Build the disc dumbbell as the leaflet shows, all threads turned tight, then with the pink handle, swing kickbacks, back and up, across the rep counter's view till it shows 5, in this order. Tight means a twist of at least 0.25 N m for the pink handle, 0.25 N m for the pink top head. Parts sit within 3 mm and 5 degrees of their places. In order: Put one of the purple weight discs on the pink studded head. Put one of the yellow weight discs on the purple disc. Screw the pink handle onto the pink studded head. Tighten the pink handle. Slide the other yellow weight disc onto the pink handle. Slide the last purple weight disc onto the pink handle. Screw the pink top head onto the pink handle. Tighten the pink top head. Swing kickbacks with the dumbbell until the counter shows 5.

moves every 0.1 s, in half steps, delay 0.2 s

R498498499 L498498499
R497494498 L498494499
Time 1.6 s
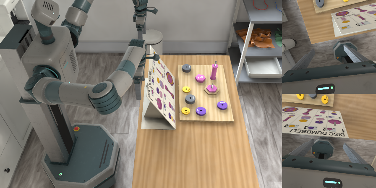C546 R487760510500600500487500401128e456688431 L490755612500600500487500401128e437663675

R497482498e502488501 L497482498e505484496
R497466498e502470501 L497466498e505468496
R498448499e502454501 L497446498e502452497
R496436499e500446503 L497434498e502444497
R497434500e500444503 L497432498e502442497
R498436499e502444501 L498436499e502442497
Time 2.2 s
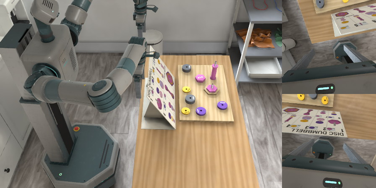C546 R487754510500600500487500401128e456682431 L490750612500600500487500401128e436657675

R498442499e502446501 L497442500e505444496
R498442499e502446501 L497442500e505444496
R498442499e502446501 L497442498e505444496
R497442498e502446501 L497442498e505444496
R497442498e502448501 L497442498e505444496
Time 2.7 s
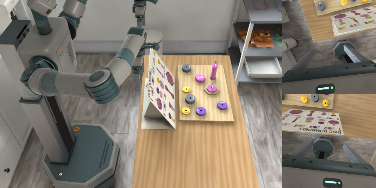C546 R487742510500600500487500401128e456671431 L490738612500600500487500401128e436646674

R497450498e503450500 L498448499e507446498
R498464499e504460501 L498462499e510456497
hold
hold
hold
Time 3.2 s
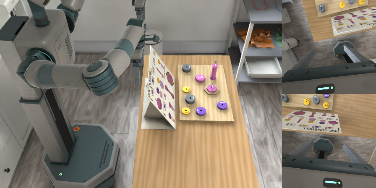C546 R487733510500600500487500401128e456661431 L490728612500600500487500401128e437636674

hold
hold
L496496499
L497496500
L498496506501496498500
L500494513501494498500
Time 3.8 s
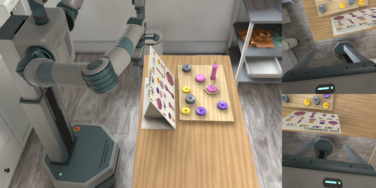C546 R487732510500600500487500401128e456661431 L490728612500600500487500401128e437636675

L503492520500490497500
L505490526500486497500
L506488535501482496500e479498514
L507488543499478494500e475498516
L507486550499476494500e470500520
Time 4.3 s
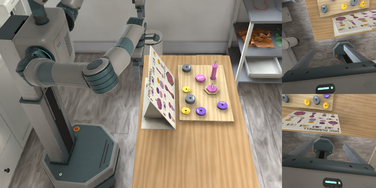C546 R487732510500600500487500401128e456661431 L491727616501600500493500400128e434636677

L508486556499472494500e466504525
L507486563499470494500e463508525
L507486570498466493500e458510529
L506486575498464493500
L502488580498460493500
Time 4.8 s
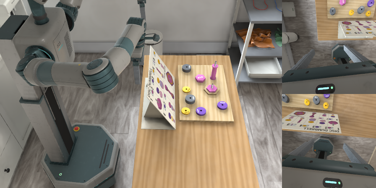C546 R487732510500600500487500401128e456661431 L493725627505600499511499401128e426638683

L502492584498458493500e452520534
R497498498 L499494587495456494500e449524534
L496498588495454494500e448528536
L492502590492454494500e447534537
L489508590491452496500
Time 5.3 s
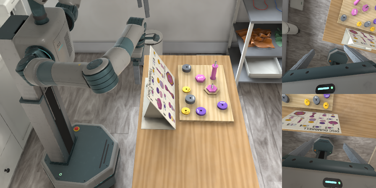C546 R487732510500600500487500401128e456661431 L494724643510599498538494408128e415643690

L488516589490452497500
L487522586488450499500
L486530582488450499500
L485536576487450500500e461562535
L485544569486452502500e466568535
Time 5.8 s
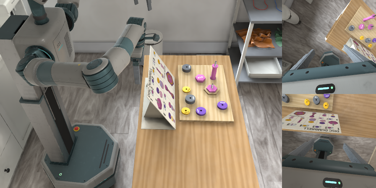C546 R487732510500600500487500401128e456661431 L492726661514599494566486426128e403652699

L486550562485452504500e473574532
L486558555485454504500e478574529
L489562547485456506500e487582528
L492566537484458508500e496586525
L498570526486460509500e503590522
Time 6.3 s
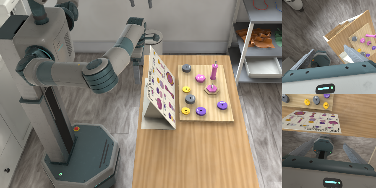C546 R487732510500600500487500401128e456661430 L490736674515598488586481453128e397667705

L502574517486460509500e512586517
L507574508487462510500e519590515
L510574497486466512500e527588511
L516572489488468513500e535584507
L519570482488470513500e543578503
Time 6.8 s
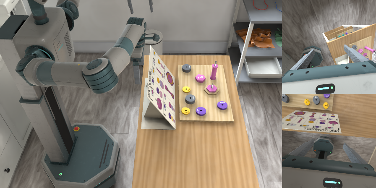C546 R487732510500600500487500401128e456661430 L490751679514597481597483481128e398683709

L524568475490472513500e546570499
L527562471493474512500e552566494
L531556466496478512500e557562491
Re502502501 L532552464498478513500e562554487
L535546461499480512500e565546487
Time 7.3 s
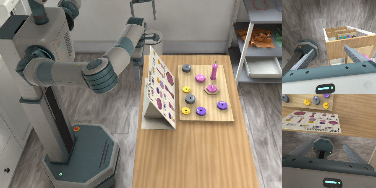C546 R487732510500600500487500401128e456661430 L495764676509597476600491501128e406696708

L537540461502482511500e568536484
L540534460502482511500e573526480
L539526462504484511500e570520478
L539520465508484509500e568516476
L538514466510486507500e569508475
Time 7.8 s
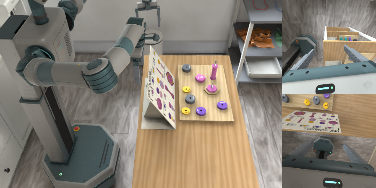C546 R487732510500600500487500401128e456661430 L502774669504597476599500514128e418703705

L539510472511488506500e564500476
L538504473511488506500e562496474
L537500478512488504500e559490475
L535496481512488504500e558490474
L534492485513488502500e555486474
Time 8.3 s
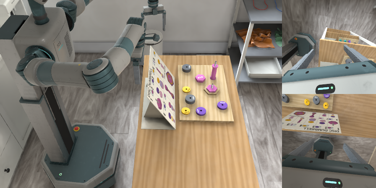C546 R487732510500600500487500401128e456661430 L510777663500598482597504524128e430703701

L530490487513490502500e548482476
L530488490512490501500e545480477
L528486493513492500500e543482477
L525484494513492500500e535482481
L521484496511492498500e535484481
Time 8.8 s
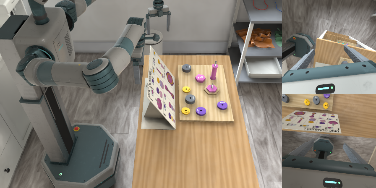C546 R487732510500600500487500401128e456661430 L517776660499600490595504531128e439700697

Re503504502 L517484498510492500500e529482482
L516484499508494499500e525482484
L513486500508494499500
L511488498
L507490500
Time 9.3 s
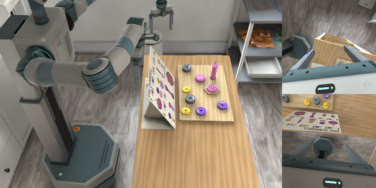C546 R487732510500600500487500401128e456661430 L522773660500600497593501536128e443696694

L503492500503498500500
L501494498
hold
hold
hold
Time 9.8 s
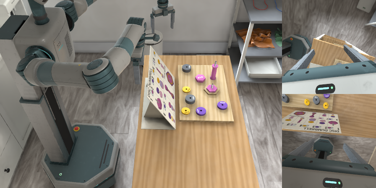C546 R487732510500600500487500401128e456661430 L523772660500600500593500538128e445696693

hold
hold
L495496496
L495494496
hold
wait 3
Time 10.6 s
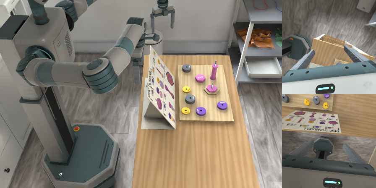C546 R487732510500600500487500401128e456661430 L523771660500600500593500538128e445696693

B501501497
B502504488
B504509475
B507513463
B509517452
B511520443
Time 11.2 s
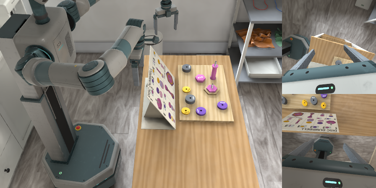C546 R486732504500600500480500402128e450661427 L532771652500600500595500531128e457696690

B512522435
B514524429
B515525424
B515526422
B515526422
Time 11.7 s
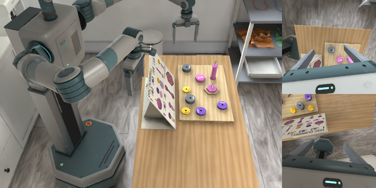C546 R481732486500600500457500410128e428661420 L562771617500600500600500507128e498696673

B514526424
B514524428
B512522435
B511519443
B509516452
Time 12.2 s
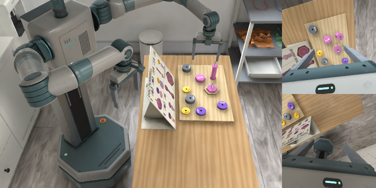C546 R471732467500600500434500425128e401661418 L584772571500600500598500480128e537695643

B507512463
B504509475
B502504488
hold
hold
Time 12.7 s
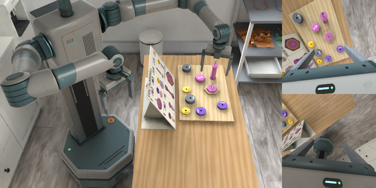C546 R464732459500600500425500433128e389661419 L590772549500600500595500468128e552695626

hold
hold
hold
hold
hold
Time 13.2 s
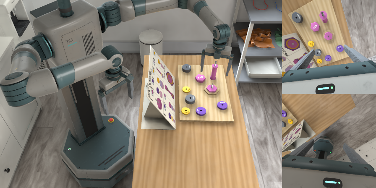C546 R464732459500600500425500433128e389661419 L590772549500600500595500468128e552696626

hold
R493486477491504498462 L503510490
R487472450482508497460 L510526477500500500483
R478448413469516494460 L521548459
R470428387460522490460 L531566443500500500472
R461410373453526489460e438438513 L535578431
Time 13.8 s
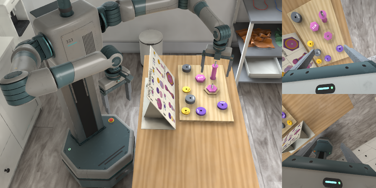C546 R463730455501600495424497435079e386658420 L591774548500600500595500468111e553697622

R454398369450528487464e434436518 L538586426500500497483
R448390373450528487500e433438519 L541588423500500497500
R442384378452528487500e430444520 L540588425
R437380387454530485500 L534582435
R431378392454530485500 L526572449
